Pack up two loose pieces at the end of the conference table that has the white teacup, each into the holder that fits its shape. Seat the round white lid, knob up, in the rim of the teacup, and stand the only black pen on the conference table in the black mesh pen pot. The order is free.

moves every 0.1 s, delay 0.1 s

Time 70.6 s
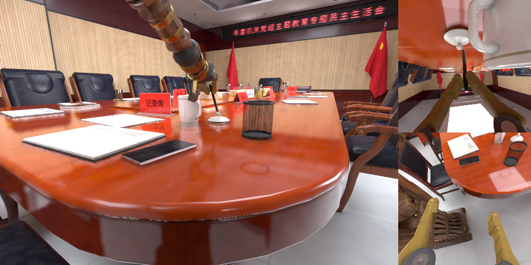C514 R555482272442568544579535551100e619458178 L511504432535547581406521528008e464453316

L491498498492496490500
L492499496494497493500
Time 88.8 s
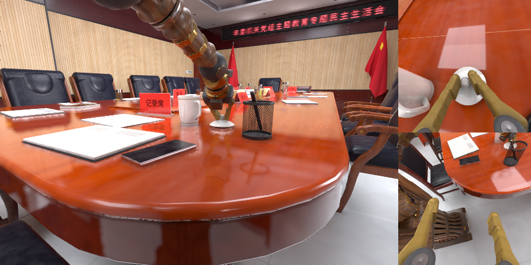C514 R555483272442568544579535551100e619458178 L520525420520569569596500472016e470462317

L498443494500499500500
L496436494
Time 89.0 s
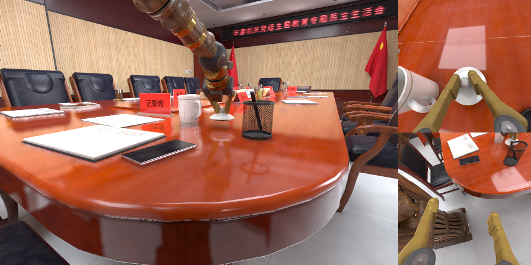C514 R555483272442568544579535551100e619458178 L520518420520569569596500472016e470458316

L495437494500498501500
L492447494500497501500
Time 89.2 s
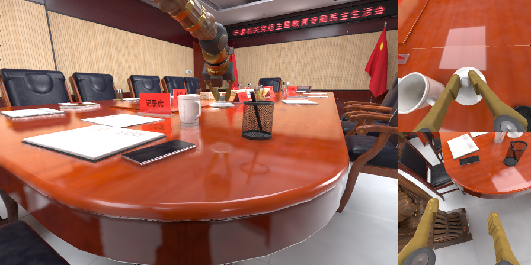C514 R555483272442568544579535551100e619458178 L520507420520569569596500473016e468454315

L490459495500495500500
L489475495501495500500
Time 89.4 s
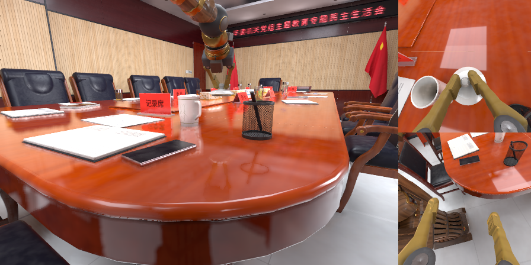C514 R555483272442568544579535551100e619458178 L519498420518570569597500475016e468451314

L489488496501496500500
L491496495
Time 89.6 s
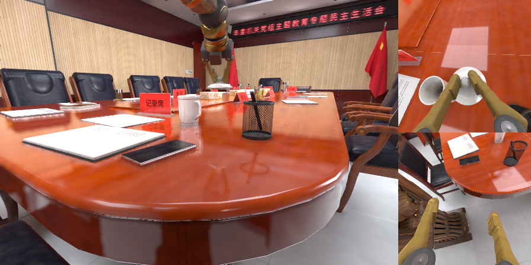C514 R555483272442568544579535551100e619458178 L518494421516570570597500478016e468450314

hold
hold
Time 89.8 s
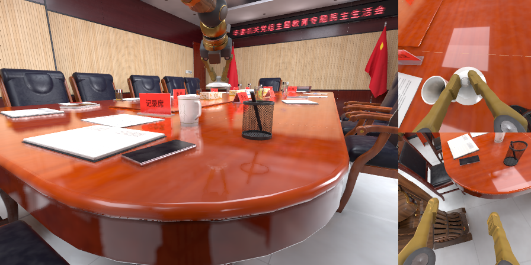C514 R555483272442568544579535551100e619458178 L517494421515570570598500479016e468450314

hold
hold
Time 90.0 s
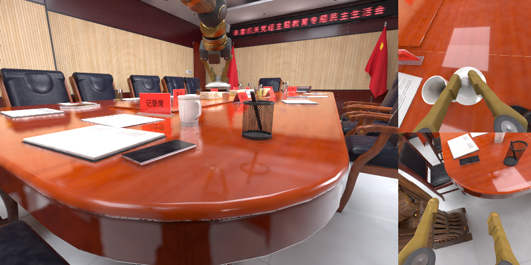C514 R555483272442568544579535551100e619458178 L517494421515570570598500479016e468450314

hold
hold
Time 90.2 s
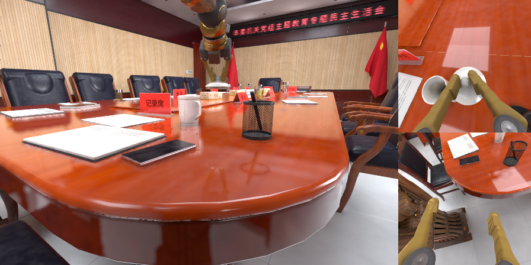C514 R555483272442568544579535551100e619458178 L516494421515570570598500479016e468450314

L488499495
L478499499
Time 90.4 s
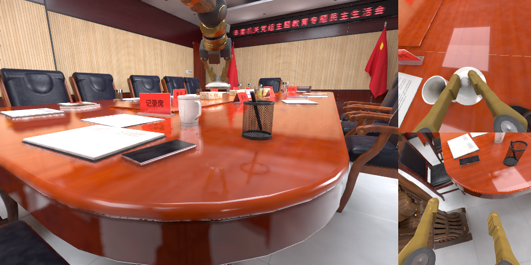C514 R555483272442568544579535551100e619458178 L516494421515570570598500479016e468450314

L466499503
L460500506
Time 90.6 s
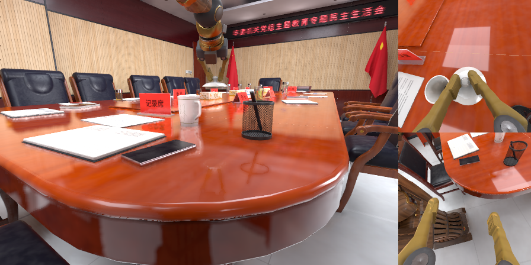C514 R555483272442568544579535551100e619458178 L513494422515570570598500479016e466450314

L457502507
L457503507
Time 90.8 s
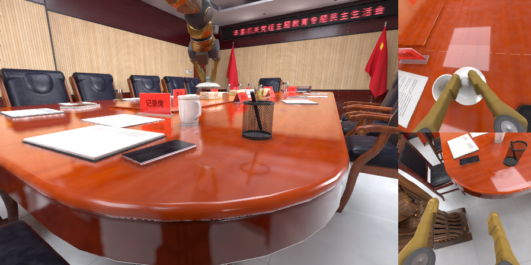C514 R555483272442568544579535551100e619458178 L507494424515570570598500479016e462449315

L460505506
L464507505
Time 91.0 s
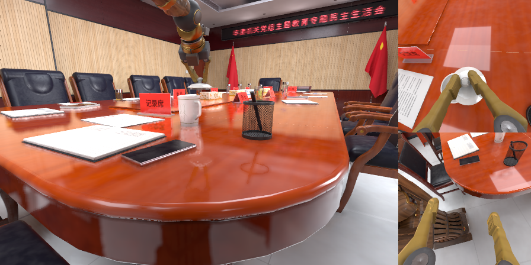C514 R555483272442568544579535551100e619458178 L500495427515570570598500479016e458449316

L474510502
L483512499
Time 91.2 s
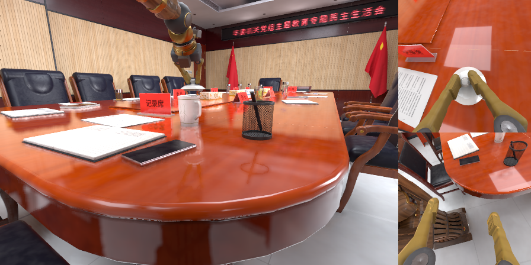C514 R555483272442568544579535551100e619458178 L494496429515570570598500479016e454449317

L492511495
L496509494
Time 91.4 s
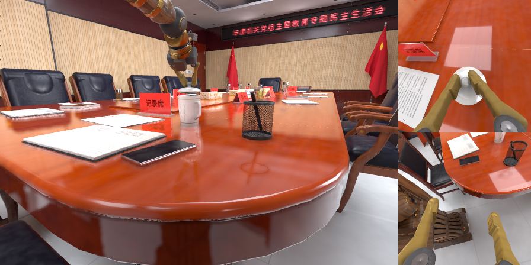C514 R555483272442568544579535551100e619458178 L492499430515570570598500479016e452450318

L498507494
L498505494
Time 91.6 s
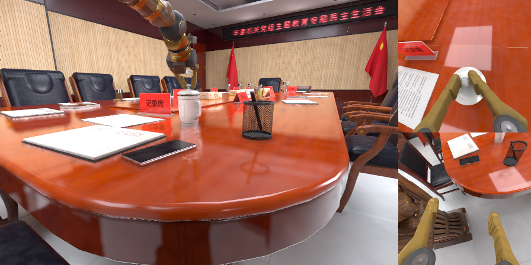C514 R555483272442568544579535551100e619458178 L491500430515570570598500479016e452451318

hold
L498501493
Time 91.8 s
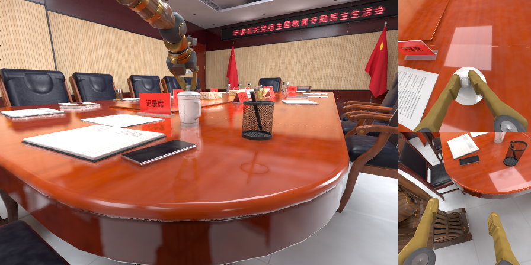C514 R555483272442568544579535551100e619458178 L491501430515570570598500479016e452451318

hold
hold
